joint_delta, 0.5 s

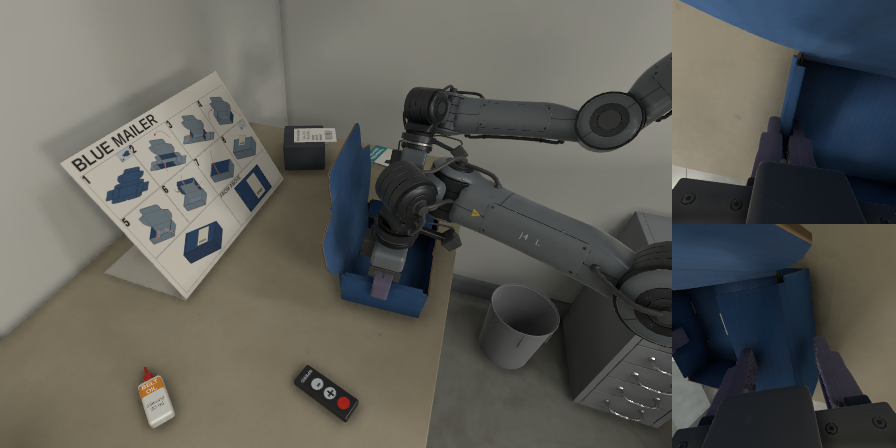R joints 34 -17 28 59 -72 -93 55, 568 -57 75, 1 45 -89, 6 -89 -45, 58. L joints 29 -3 -27 68 67 -97 -39, 560 159 54, 7 5 -100, 5 -100 -4, 9. Torso joints 540. Base. Camera 499 599 582, 24 -71 -66, -94 -33 2

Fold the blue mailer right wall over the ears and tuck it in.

R492500476510509498508476 L493494506498499512499491 B500500500
